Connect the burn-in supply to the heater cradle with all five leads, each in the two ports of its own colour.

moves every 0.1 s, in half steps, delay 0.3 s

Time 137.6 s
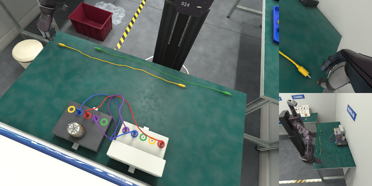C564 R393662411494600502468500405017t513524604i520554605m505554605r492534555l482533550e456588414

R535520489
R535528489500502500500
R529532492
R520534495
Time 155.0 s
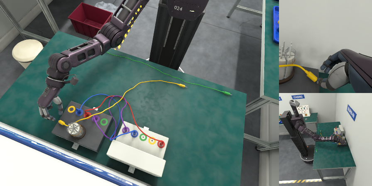C564 R427652300514588455435474429019t513523605i520555606m506555605r492534556l482533550e476633389

R508518489
R505514493
R504510496
R504504498
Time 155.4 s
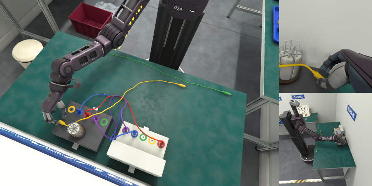C564 R429655297516588455436474427019t513523605i520555606m506555605r492534556l482533550e477632387

hold
hold
hold
hold
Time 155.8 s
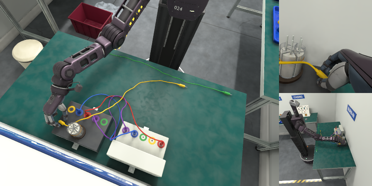C564 R430658296516588455436474427019t513523605i520555606m506555605r492534556l482533550e477632386

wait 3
Rt500506500i500493500m500495500
hold
Ri500493499m500495500
Rt500506500i500492499m500495500
Rt500502499i500497499m500499500
Rt501512496i499494498m499496498r500500499
